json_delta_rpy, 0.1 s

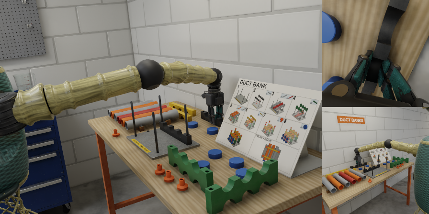R 984 -488 22, 0 0 -100, 88 -47 0, 24. Base. Camera -336 -1294 526, 72 64 -25, 64 -76 -10

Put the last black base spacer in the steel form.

{"arm": {"position": {"x": 0.2, "y": -0.4, "z": 8.3}, "grip": 0.14}}
